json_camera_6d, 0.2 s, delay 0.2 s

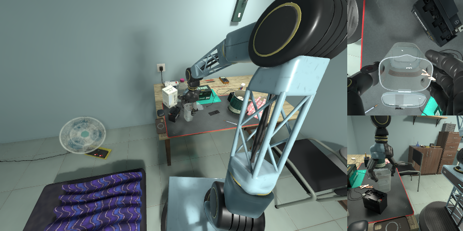R 120 -53 868, 0 66 75, -37 -69 62, 80, tips 0 -52 176, 30 44 178, 0 51 178, -30 44 178. Base. Head 2 48. Camera 1496, 0 -67 -74
{"arm": {"position": [0.120, -0.053, 0.868], "rotation": [-0.930, 0.278, -0.242, -0.369, -0.695, 0.617], "gripper": 0.080, "thumb": [0.000, -0.052, 0.176], "index": [0.030, 0.044, 0.178], "middle": [0.000, 0.051, 0.178], "ring": [-0.030, 0.044, 0.178]}, "base": [0.000, 0.000, 0.000], "head": [0.034, 0.839]}

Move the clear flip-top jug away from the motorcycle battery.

{"arm": {"position": [0.141, -0.054, 0.868], "rotation": [-0.657, 0.565, -0.499, -0.754, -0.492, 0.436], "gripper": 0.065, "thumb": [0.000, -0.041, 0.175], "index": [0.030, 0.040, 0.178], "middle": [0.000, 0.041, 0.178], "ring": [-0.030, 0.041, 0.177]}, "base": [0.000, 0.000, 0.000], "head": [0.035, 0.839]}
